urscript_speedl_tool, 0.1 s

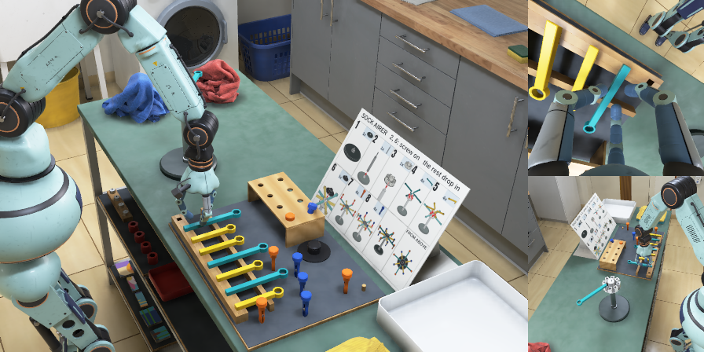R -164 1091 1424, -7 100 -3, -44 0 90, 30, tips 0 -23 147, 20 12 146, -20 12 147. Base. Camera 1158, 0 56 83, 100 0 0

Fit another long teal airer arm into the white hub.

speedl(in_tool([-0.007, 0.003, 0.044, 0.00, 0.00, 0.00]), a=5)
rq_move(201)
set_thumb([0.000, 0.000, 0.000])
set_index([0.000, 0.000, 0.000])
set_middle([0.000, 0.000, 0.000])
set_base([0.000, 0.000, 0.00])
